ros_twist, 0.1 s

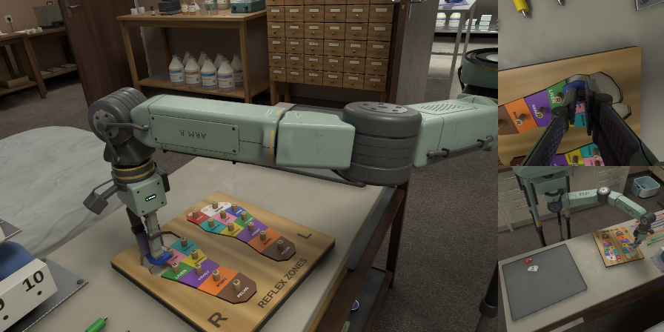R 731 409 74, 0 0 -100, 92 -39 0, 10. Base. Camera 313 778 503, 43 -77 -47, -89 -46 -7

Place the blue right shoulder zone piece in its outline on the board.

twist: {linear: {x: -0.003, y: -0.003, z: -0.041}, angular: {x: 0.00, y: 0.00, z: 0.00}}
gripper: {position: 0.000}
cmd_vel: {linear: {x: 0.000, y: 0.000}, angular: {z: 0.00}}
